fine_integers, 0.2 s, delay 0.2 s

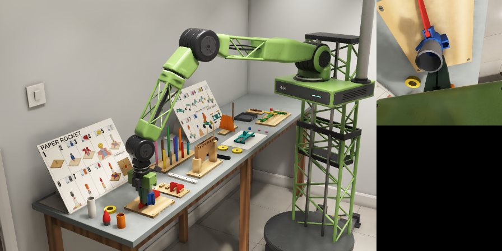R 1028 8 26, 0 1 -100, -38 93 1, 1. Base. Camera 1743 1394 874, -53 -78 -32, -82 57 -3
102806,803,2590,-6049,30809,88,75,0,0,0

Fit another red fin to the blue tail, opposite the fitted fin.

102804,803,2490,-6048,30792,87,1603,6,2,0
